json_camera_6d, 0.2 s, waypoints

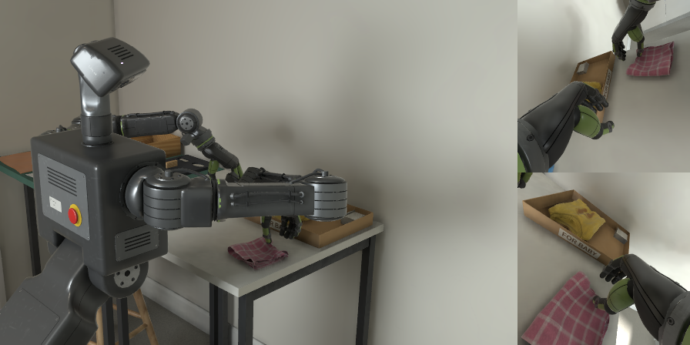R 48 170 1755, -2 91 42, 72 -28 64, 40, tips 15 19 124, 21 74 126, 4 75 125, -13 75 122, -27 77 109. L -99 50 1891, -1 95 31, -98 -7 16, 30, tips 15 -24 125, 21 -70 126, 4 -69 126, -13 -70 122, -27 -72 109. Base. Camera 753, 2 -95 -31
{"right": {"position": [0.048, 0.170, 1.755], "rotation": [-0.693, -0.314, 0.649, 0.720, -0.278, 0.635], "gripper": 0.040, "thumb": [0.015, 0.019, 0.124], "index": [0.021, 0.074, 0.126], "middle": [0.004, 0.075, 0.125], "ring": [-0.013, 0.075, 0.122], "little": [-0.027, 0.077, 0.109]}, "left": {"position": [-0.099, 0.050, 1.891], "rotation": [-0.176, 0.307, -0.935, -0.984, -0.065, 0.164], "gripper": 0.030, "thumb": [0.015, -0.024, 0.125], "index": [0.021, -0.070, 0.126], "middle": [0.004, -0.069, 0.126], "ring": [-0.013, -0.070, 0.122], "little": [-0.027, -0.072, 0.109]}, "base": [0.000, 0.000, 0.000]}

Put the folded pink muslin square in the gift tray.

{"right": {"position": [0.046, 0.163, 1.751], "rotation": [-0.682, -0.306, 0.665, 0.731, -0.255, 0.633], "gripper": 0.040, "thumb": [0.015, 0.019, 0.125], "index": [0.021, 0.075, 0.125], "middle": [0.004, 0.074, 0.125], "ring": [-0.013, 0.075, 0.122], "little": [-0.028, 0.077, 0.109]}, "left": {"position": [-0.099, 0.050, 1.891], "rotation": [-0.176, 0.307, -0.935, -0.984, -0.065, 0.164], "gripper": 0.030, "thumb": [0.015, -0.024, 0.125], "index": [0.021, -0.069, 0.126], "middle": [0.004, -0.069, 0.126], "ring": [-0.013, -0.070, 0.122], "little": [-0.028, -0.072, 0.109]}, "base": [0.000, 0.000, 0.000]}
